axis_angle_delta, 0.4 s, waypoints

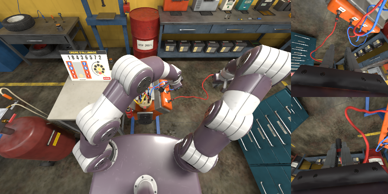R 482 -475 1173, 31 -21 -93, 13 98 -17, 15. L 460 -200 1181, 36 -32 -87, 89 40 22, 29. Base. Head 0 57. Camera 12 -3 1746, 54 0 -84, 0 -100 0

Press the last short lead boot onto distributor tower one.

right position: -0.6 1.3 0.1; rotation: -0.43 -0.90 0.00 1.0; gripper: 0.0
left position: 2.3 7.6 4.1; rotation: -0.22 -0.01 0.98 11.2
base: 0.0 0.0 0.0
